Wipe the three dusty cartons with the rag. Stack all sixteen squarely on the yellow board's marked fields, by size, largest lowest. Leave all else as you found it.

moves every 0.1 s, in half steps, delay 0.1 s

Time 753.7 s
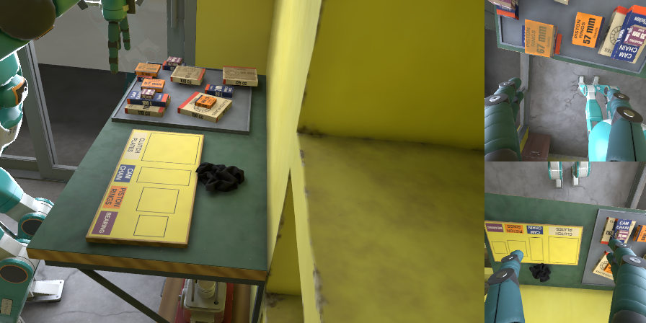C535 R434596492499600500489500599126t500425646i512574647m488574647e418552420 L409618589500600500512500401126t500575645i512426647m488426647e350579630

hold
B504498500
B515492500
B529485500
B542479500
B549476500
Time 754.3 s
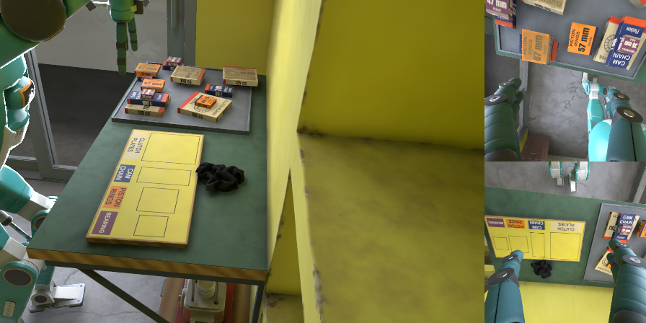C535 R444596488500600500489500599126t500425646i512574647m488574647e429552416 L420618585500600500512500401126t500575645i512426647m488426647e361579626

B549476500
B543478500
B534483500
B520490500
hold
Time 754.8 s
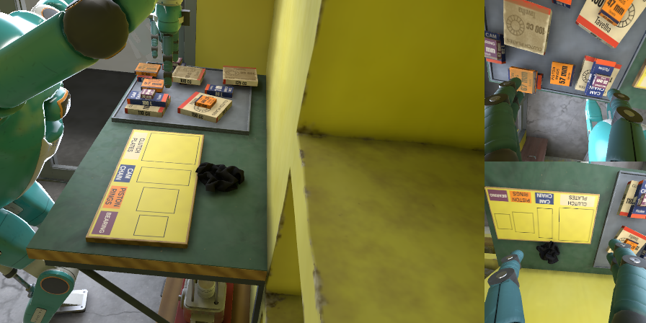C535 R468597479499600500489500599126t500425646i512574647m488574647e451552408 L443618577500600500512500401126t500575645i512426647m488426647e383579618

hold
hold
hold
hold
hold
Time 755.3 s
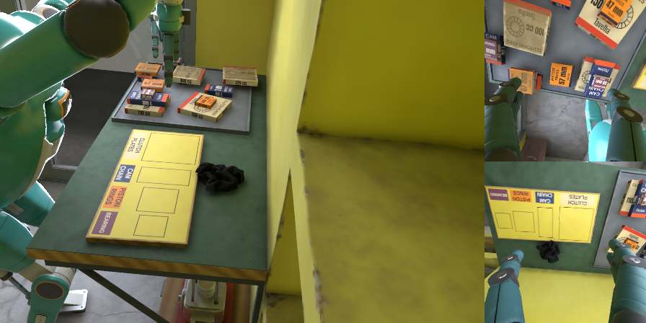C535 R467596480499600500489500599126t500425646i512574647m488574647e451552408 L442618577500600500512500401126t500575645i512426647m488426647e383579618

hold
R497504483 L501486496500498500500t500497500i500503500m500503500
R496508463 L508474486500494500500t500489500i500511500m500511500
R497512439 L520478458500486500500t500488500i500512500m500512500
R495516421 L533488432500478500500t500489500i500511500m500511500e601540483
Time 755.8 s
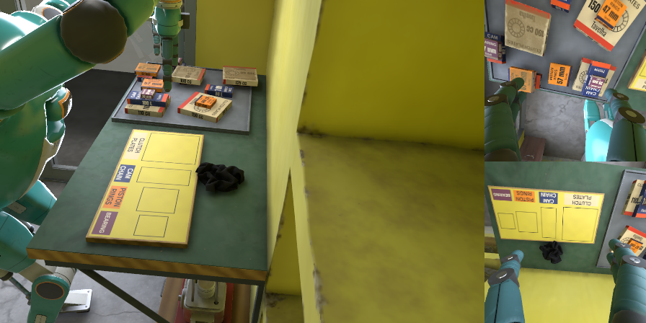C535 R466598473500600500489500599126t500425646i512574647m488574647e450553401 L444615573500600500517500401114t500566646i512435647m488435647e391583618

R493522405 L544500412500470500500t500492500i500511500m500511500e611522467
R490524394 L548508402500466500500t500494500i500511500m500511500e601498457
R488524390e452526405 L548514400501464501500t500495500i500509500m500509500e593482450
R490520391e443524408 L548514400500464500500t500494500i500504500m500504500e583470444
R490522391e441530414 L548516400499464499500i500499500m500499500e579474440
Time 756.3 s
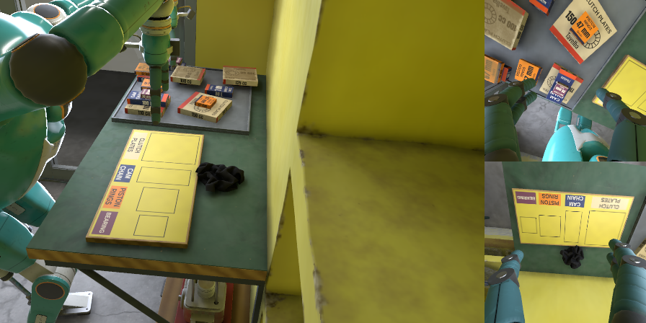C535 R464604445500600501489499599126t500425646i512574647m488574647e438560375 L457617548499600501546501411091t500556646i512449647m488449647e418582606

R491526390e435534420 L548518402499464499500i500506500m500506500e579490434
R491524390e430534426 L549518401500464500500t500501500i500502500m500502500e574490427
R490524391e426536433 L549518401500464500500t500499500i500501500m500501500e566484422
R488524390e420532442 L549518401500464497500t500486500i500509500m500509500e561488417
R490524389 L548520402500464497500t500497500i500499500m500499500e558500415
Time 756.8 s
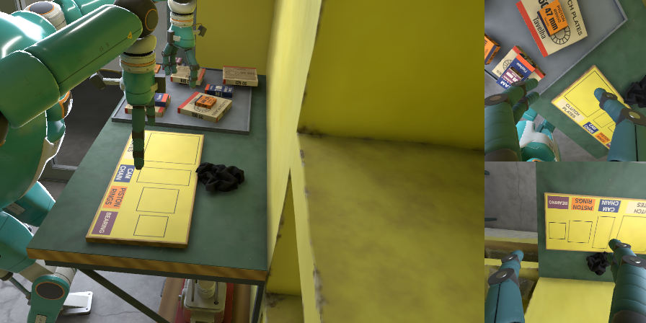C535 R461610415499600501489499599126t500425646i512574647m488574647e419569356 L470622521499600501573501432083t500551646i512451647m488451647e438579585

R490522391 L548518400499466499500t500494500i500504500m500504500e554502408
R490524391 L549520401499466499500t500505499i500495499m500495499
R490524391 L548520402499466499500
R488524390 L549520401500464497500i500496500m500496500
R490524389497500500500 L549522401500464497500
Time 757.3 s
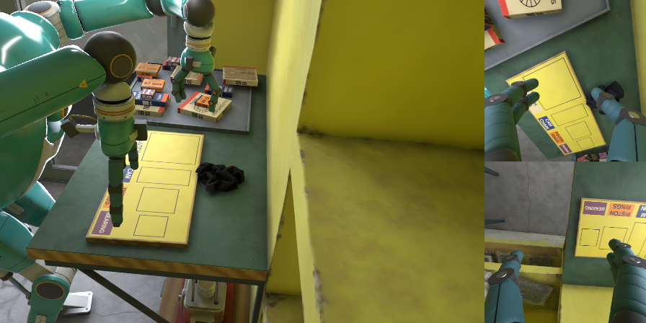C535 R458617385499600501489499599126t500425646i512574647m488574647e397577347 L484627494499600501591501460083t500550645i512451646m488451646e450580558

R491522393 L549522401499466499500
R492520407e457518493 L548522402499466499500
R492518421 L547522404500466497500
R494512445 L543522414500470497500
R496508463 L536520430499474499500
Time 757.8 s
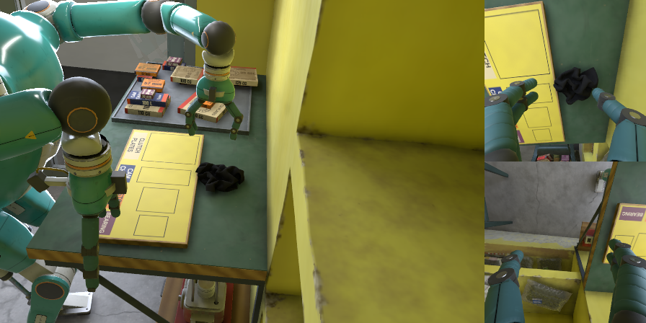C535 R456622362499600500489500599126t500425646i512574647m488574647e386580345 L496633468499600501599501490085t500551645i512449647m488450647e451583526

R498504482 L527516451499482499500
L517512470500490497500
L508508486
L503504497499498499500
hold
